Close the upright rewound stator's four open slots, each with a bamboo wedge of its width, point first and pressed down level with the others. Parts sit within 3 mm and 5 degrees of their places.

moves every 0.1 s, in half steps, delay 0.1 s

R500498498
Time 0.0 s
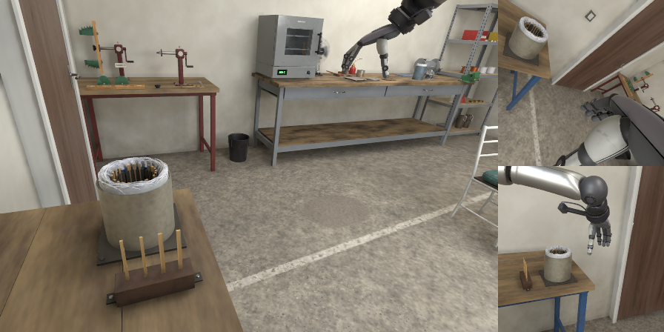C526 R574520439500600500411500545081t513490603i518589604m503590605r489590602e588469358

Rm500499500
Ri498500500m500484499r500491501
Ri496500500m500463488r500464495
Ri496500500m501453468r502447473
Ri497500500m502465463r502457456
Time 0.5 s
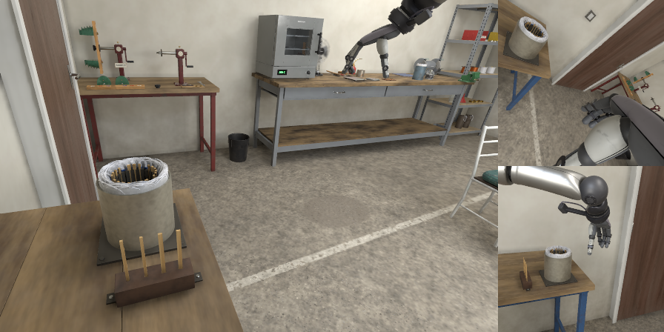C526 R574520440500600500411500545073t513490603i515589604m503561599r489565601e588469358

Rm501485473r502481464
Rr501496482
Rm500499495r500499494
Rm500500496r500500495
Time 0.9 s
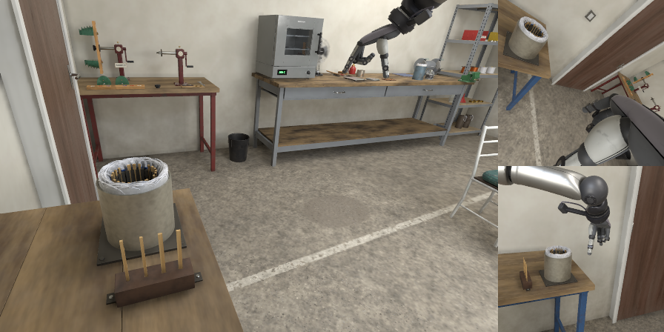C526 R574520440500600500411500545061t513489603i513589604m505537566r492533560e588469358

B500499502
Rr500501498 B499496505
B497491511
B496487517
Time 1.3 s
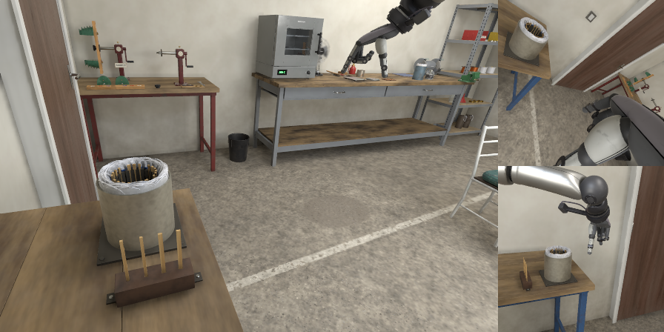C526 R573520440500600500410500544061t513489603i513589604m505537562r491534556e588469359

R502500500 B495482523
B494478528
B493474533
B493470538
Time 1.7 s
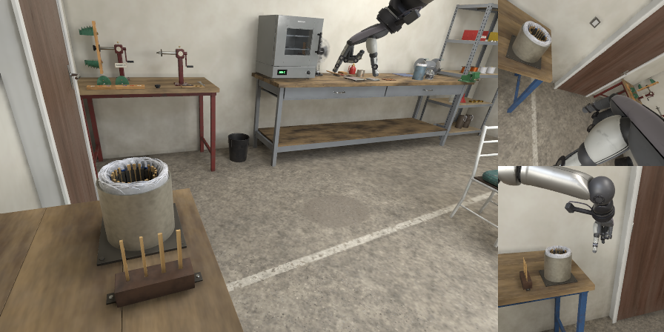C526 R568520443500600500407500537061t513489603i513589604m505537562r491534556e589469363

B492466543
B491463548
B490460552
B489456556
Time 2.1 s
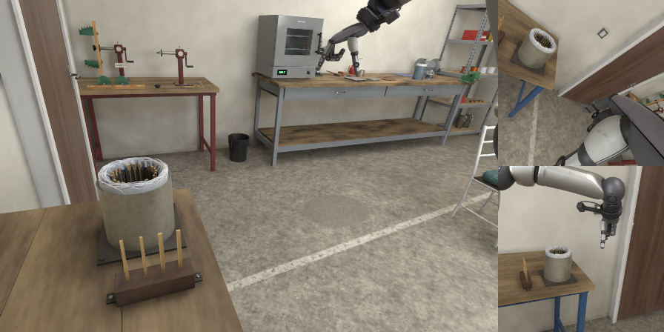C526 R557520449500600500403500524061t513489603i513589604m505537562r491534556e589469372

B488452561
B488449565
B488446568
B488444571
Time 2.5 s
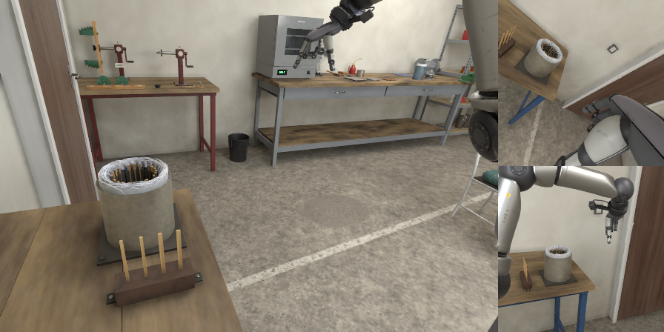C526 R542520454500600500400500505061t513489603i513589604m505537562r491534556e588469384

B487442574
B487440577
B486438579
B486436581
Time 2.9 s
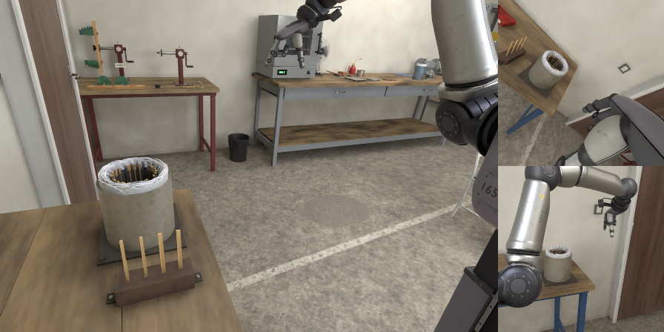C526 R522520457500600500402500482061t513489603i513589604m505537562r491534556e583469399

B486435582
B486434583
B486434584
B486433585
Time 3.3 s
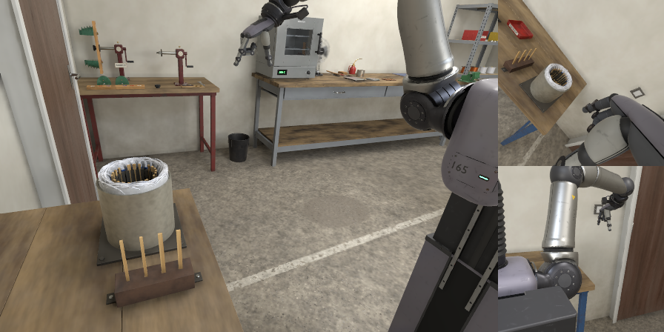C526 R500520454500600500409500458061t513489603i513589604m505537562r491534556e574469413

B486433585
B486433585
B486434584
B486435583
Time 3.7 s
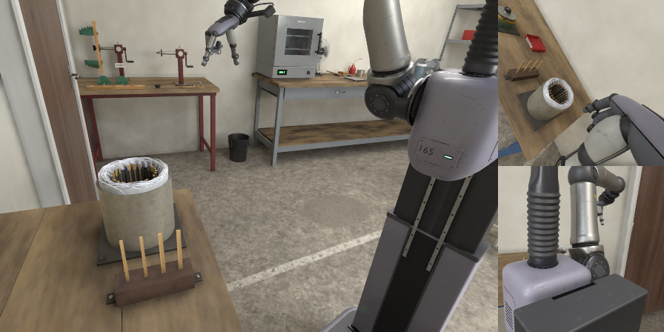C526 R479520446500600500423500436061t513489603i513589604m505537562r491534556e561469425

B487436582
B487437580
B487439577
B487441575
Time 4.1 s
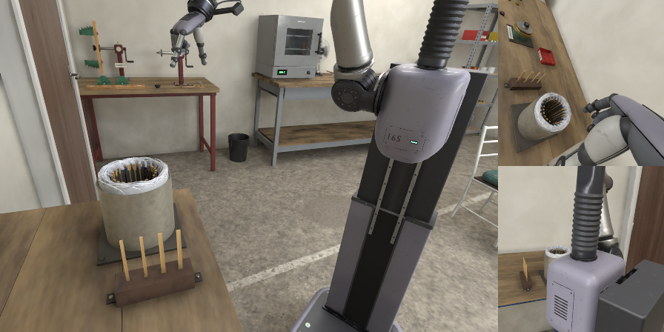C526 R462520433500600500441500419061t513489603i513589604m505537562r491534556e546469433

B487444573
B487446570
B488448566
B489451562
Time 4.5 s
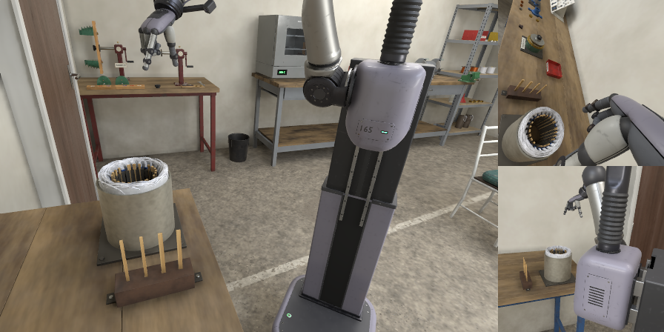C526 R450520418500600500460500408061t513489603i513589604m505537562r491534556e532469437

B489455558
B490458554
B491461549
B491465545
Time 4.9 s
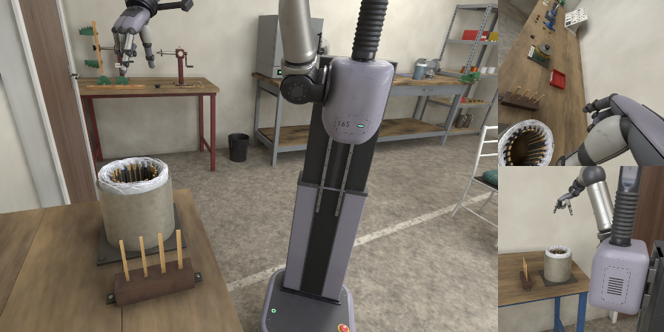C526 R442520404500600500477500403061t513489603i513589604m505537562r491534556e519469437

B492469540
B493473535
B494477529
B495481524
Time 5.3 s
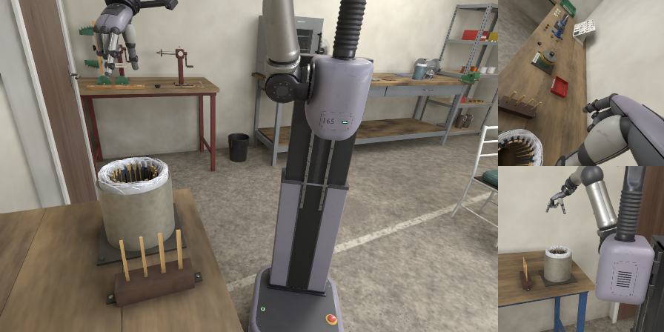C526 R439520395500600500489500401061t513489603i513589604m505537562r491534556e511469436

B496486519
B497490514
B498494508
hold
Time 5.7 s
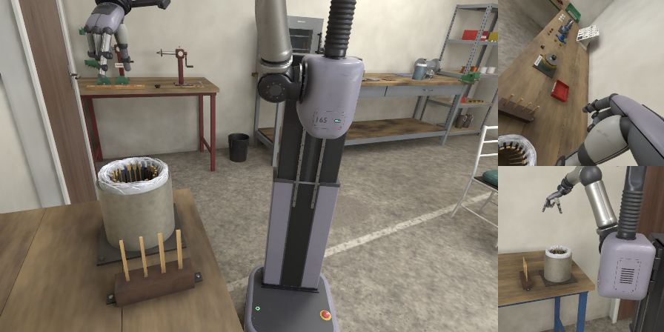C526 R438520390500600500494500400061t513489603i513589604m505537562r491534556e507469436

hold
hold
hold
hold
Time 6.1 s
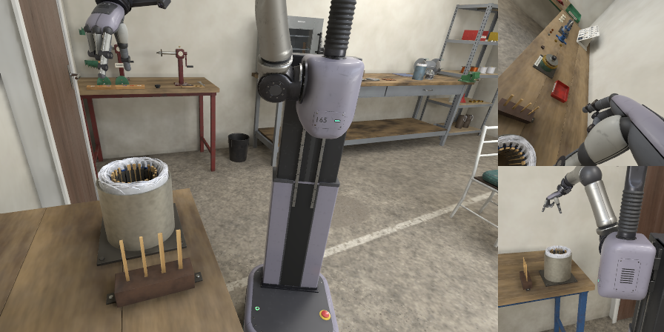C526 R438520390500600500494500400061t513489603i513589604m505537562r491534556e507469435

R515516489500496500500t500505501i500495501e511508479
R530534476498492500500t500512501i500489501e518510471
R549556458498486500500t500513501i500486501
R560570448496484500500t500512500i500487500
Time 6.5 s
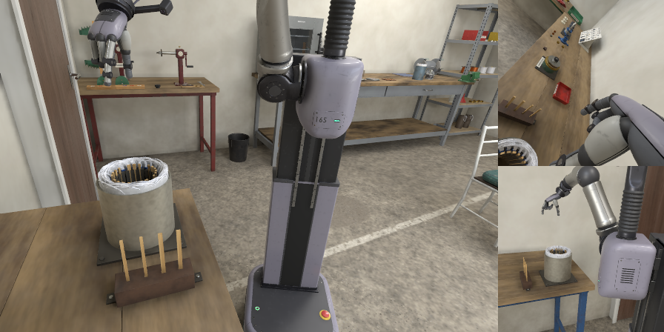C526 R442525386500600499498499400045t513500605i513578605m505537562r491534556e509470432

R564578443496482500500t500512500i500487500
R566580443496480500500t500513500i500488500
R566580443498480500500t500512500i500488500
R568580443498480500500t500510500i500495500
